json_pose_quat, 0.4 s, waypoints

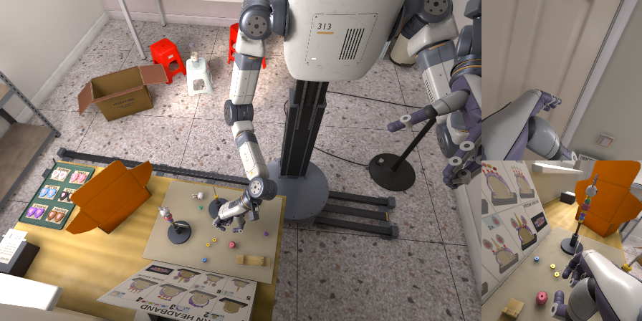R 520 -308 78, 42 -5 -91, -6 -100 3, 12, tips 18 28 106, 17 66 107, 6 44 74, -10 41 66, -21 39 59. L 571 42 678, 42 -78 -46, -91 -34 -25, 96, tips 15 12 123, 21 -106 124, 4 -106 125, -13 -107 122, -28 -104 102. Base. Camera 833 -200 1032, -54 -8 -84, -7 100 -5
{"right": {"position": [0.520, -0.308, 0.078], "rotation": [0.020, 0.976, -0.028, 0.216], "gripper": 0.012, "thumb": [0.018, 0.028, 0.106], "index": [0.017, 0.066, 0.107], "middle": [0.006, 0.044, 0.074], "ring": [-0.010, 0.041, 0.066], "little": [-0.021, 0.039, 0.059]}, "left": {"position": [0.571, 0.042, 0.678], "rotation": [0.201, 0.665, -0.538, 0.477], "gripper": 0.096, "thumb": [0.015, 0.012, 0.123], "index": [0.021, -0.106, 0.124], "middle": [0.004, -0.106, 0.125], "ring": [-0.013, -0.107, 0.122], "little": [-0.028, -0.104, 0.102]}, "base": [0.000, 0.000, 0.000]}

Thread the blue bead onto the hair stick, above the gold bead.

{"right": {"position": [0.606, -0.385, 0.032], "rotation": [0.002, 0.981, -0.003, 0.194], "ring": [-0.010, 0.040, 0.065]}}
